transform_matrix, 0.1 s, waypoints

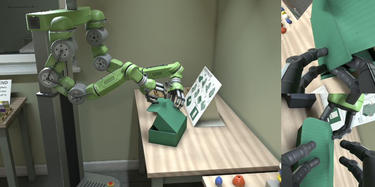R 534 5 995, 53 47 -71, 80 0 60, 44, tips 18 -30 146, 18 30 147, -18 30 147, -18 -25 145. L 609 71 918, 13 -69 -71, -83 31 -46, 3, tips 18 12 144, 18 -7 143, -18 -9 143, -18 7 143. Base. Camera 896 -1545 1599, -28 90 -34, 96 29 -2
right matrix: -0.276 0.803 0.528 0.534 0.884 -0.004 0.468 0.005 0.378 0.596 -0.709 0.995; gripper: 0.044; thumb: 0.018 -0.030 0.146; index: 0.018 0.030 0.147; middle: -0.018 0.030 0.147; ring: -0.018 -0.025 0.145
left matrix: -0.541 -0.831 0.132 0.609 -0.650 0.313 -0.692 0.071 0.533 -0.460 -0.710 0.918; gripper: 0.003; thumb: 0.018 0.012 0.144; index: 0.018 -0.007 0.143; middle: -0.018 -0.009 0.143; ring: -0.018 0.007 0.143
base: 0.000 0.000 0.000

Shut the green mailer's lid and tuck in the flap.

right matrix: -0.267 0.814 0.516 0.532 0.884 -0.006 0.467 0.003 0.383 0.581 -0.718 0.975; gripper: 0.045; index: 0.018 0.030 0.146; ring: -0.018 -0.034 0.147
left matrix: -0.549 -0.822 0.148 0.608 -0.653 0.312 -0.690 0.072 0.521 -0.476 -0.709 0.918; gripper: 0.000; thumb: 0.018 -0.005 0.136; index: 0.018 0.010 0.134; middle: -0.018 0.014 0.130; ring: -0.018 -0.020 0.124
